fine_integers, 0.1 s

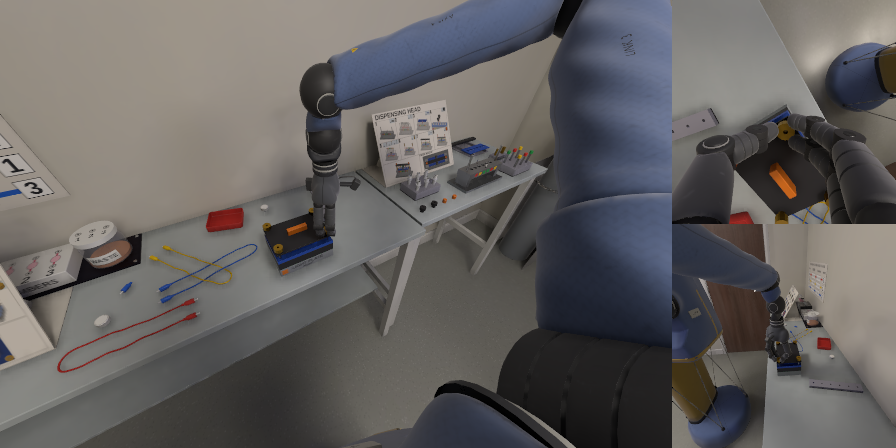R 623 -223 120, 0 -1 -100, -87 49 0, 12, tips 0 -19 176, 15 14 177, -15 17 178. Base. Camera 133 -40 591, 69 -29 -66, -39 -92 0
62350,-22269,12000,15815,-27069,46,1156,0,-1875,17632,1517,1375,17714,-1517,1688,17788,0,0,0

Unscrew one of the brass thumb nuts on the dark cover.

62395,-22030,12048,20838,-23436,43,0,0,-230,16952,1517,303,17265,-1517,414,17307,-17,5,1
